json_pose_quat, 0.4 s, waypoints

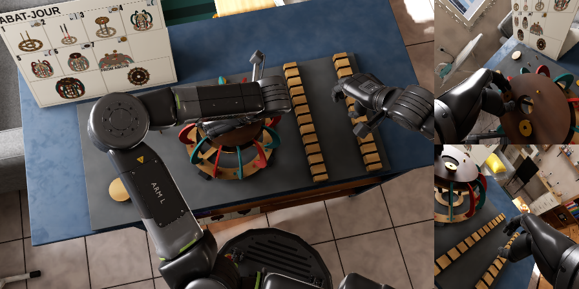R 514 41 210, 0 0 -100, 65 76 0, 36, tips 15 22 124, 23 72 125, 6 72 125, -10 40 66, -21 39 60. L 374 325 209, 0 0 -100, 33 -94 0, 27, tips 15 -25 124, 24 -68 125, 6 -66 125, -10 -40 66, -21 -39 60. Base. Camera 73 223 1165, 25 9 -96, 31 -95 -1
{"right": {"position": [0.514, 0.041, 0.210], "rotation": [0.001, -0.345, -0.939, 0.000], "gripper": 0.036, "thumb": [0.015, 0.022, 0.124], "index": [0.023, 0.072, 0.125], "middle": [0.006, 0.072, 0.125], "ring": [-0.010, 0.040, 0.066], "little": [-0.021, 0.039, 0.060]}, "left": {"position": [0.374, 0.325, 0.209], "rotation": [0.001, 0.986, 0.169, -0.002], "gripper": 0.027, "thumb": [0.015, -0.025, 0.124], "index": [0.024, -0.068, 0.125], "middle": [0.006, -0.066, 0.125], "ring": [-0.010, -0.040, 0.066], "little": [-0.021, -0.039, 0.060]}, "base": [0.000, 0.000, 0.000]}

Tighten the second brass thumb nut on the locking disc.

{"right": {"position": [0.513, 0.040, 0.210], "rotation": [0.000, -0.345, -0.939, -0.001], "thumb": [0.015, 0.022, 0.125], "index": [0.023, 0.073, 0.126], "middle": [0.006, 0.073, 0.125], "ring": [-0.010, 0.041, 0.066]}, "left": {"rotation": [0.001, 0.986, 0.167, -0.002], "gripper": 0.020, "thumb": [0.015, -0.026, 0.124], "index": [0.024, -0.062, 0.125], "middle": [0.006, -0.059, 0.125]}}
